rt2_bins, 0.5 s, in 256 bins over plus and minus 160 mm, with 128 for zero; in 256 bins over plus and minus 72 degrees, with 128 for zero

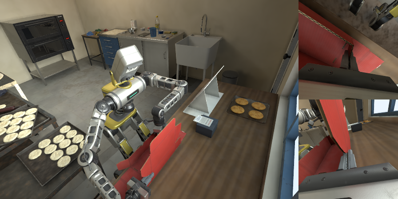R 470 -306 70, -1 99 -14, 100 1 -1, 3. L 358 -51 47, 4 0 -100, -33 94 -1, 2. Base. Camera 798 -638 865, -53 62 -57, 79 60 -9

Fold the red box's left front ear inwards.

0 128 128 128 128 128 128 255 123 97 127 131 129 42 255 128 128 128
